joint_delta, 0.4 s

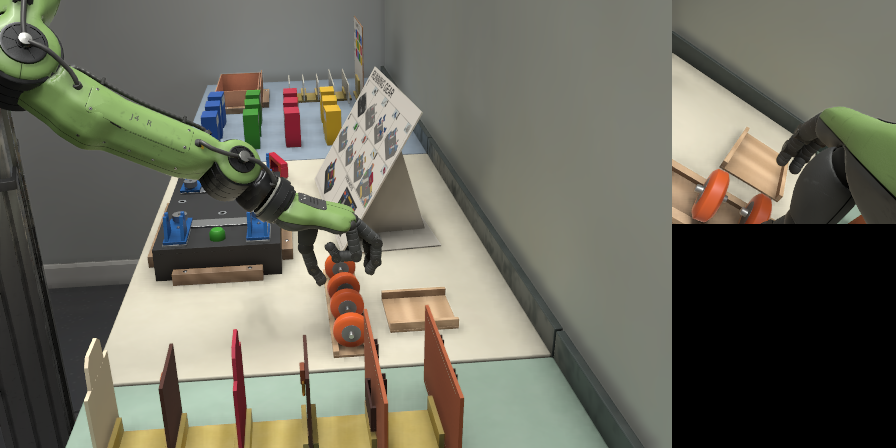R joints -25 42 84 -14 52, 370 -465 87, 23 -7 -97, 93 -29 24, 56, tips 15 11 125, 24 82 125, 6 83 125, -10 40 66. Torso joints 886. Base. Camera 33 -1352 566, 32 86 -39, 93 -36 -3

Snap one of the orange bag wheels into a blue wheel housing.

R504494491505494501t500500500m500500500r500500500 B500500500
